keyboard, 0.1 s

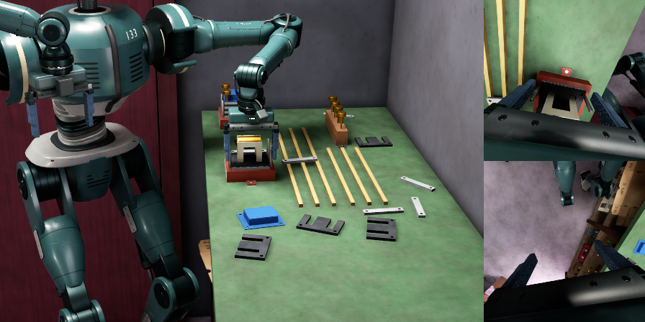R -380 572 1531, 0 100 0, 82 0 57, 110. L 26 751 1801, 1 100 0, -100 1 -7, 107. Base. Camera 1623, 0 39 92, 100 0 0

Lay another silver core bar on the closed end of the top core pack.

L> d4 r13 s1 i1
